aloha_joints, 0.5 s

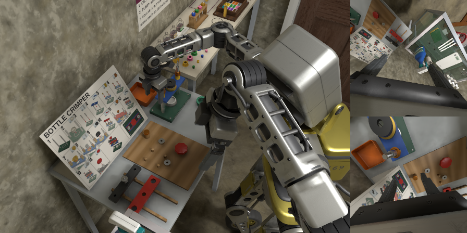R joints 76 66 -78 94 84 -89 -20, 451 -372 972, 0 0 -100, -73 68 0, 63. L joints -19 147 73 101 136 -97 64, 316 119 1349, 29 0 -96, 0 100 -1, 110. Torso joints 463. Base. Camera 386 533 1953, -1 -63 -78, -100 3 0
[-0.325, 2.562, 1.279, 1.763, 2.380, -1.691, 1.122, 1.00, 1.319, 1.151, -1.360, 1.636, 1.466, -1.557, -0.344, 0.57, 0.463, 0.000, 0.000, 0.000]

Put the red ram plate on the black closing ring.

[-0.326, 2.561, 1.278, 1.765, 2.379, -1.689, 1.122, 1.00, 1.290, 0.836, -1.417, 1.628, 1.381, -1.523, -0.118, 0.57, 0.463, 0.000, 0.000, 0.000]
